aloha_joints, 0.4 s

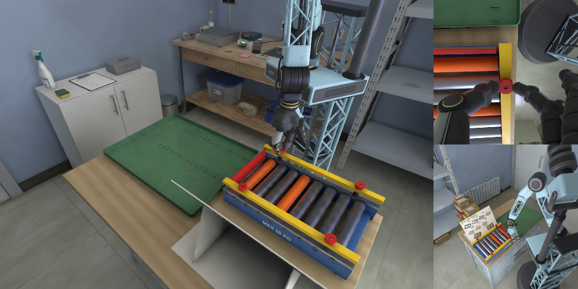R joints -35 28 15 136 -17 20 -139, 344 321 135, -5 -2 -100, -92 -40 5, 22, tips 0 -24 175, 30 99 175, 0 22 178, -30 104 173. Torso joints 626. Base. Camera 860 931 715, -30 -74 -60, -93 38 0
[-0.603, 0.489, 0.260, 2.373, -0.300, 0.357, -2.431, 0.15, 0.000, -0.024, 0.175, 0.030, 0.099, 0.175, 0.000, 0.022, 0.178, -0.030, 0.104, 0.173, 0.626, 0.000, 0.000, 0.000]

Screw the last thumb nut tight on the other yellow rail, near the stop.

[-0.732, 0.467, 0.094, 2.398, 0.011, 0.288, -1.854, 0.05, 0.000, -0.015, 0.172, 0.030, 0.094, 0.177, 0.000, 0.007, 0.173, -0.030, 0.108, 0.170, 0.626, 0.000, 0.000, 0.000]
